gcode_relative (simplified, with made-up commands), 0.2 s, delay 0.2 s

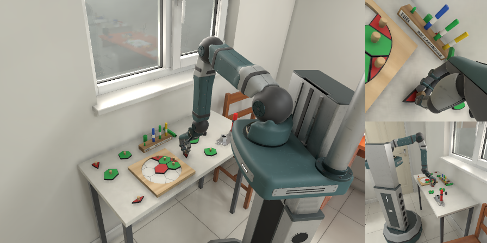R 236 -420 27, -13 2 -99, 50 -86 -9, 5, tips 15 36 124, 24 57 126, 7 56 126. Base. Camera 418 620 859, -13 -84 -52, -99 12 4

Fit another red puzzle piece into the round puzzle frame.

G91 G1 X1.2 Y4.8 Z9.4 A0.4 B-1.0 C-1.5 S0.0
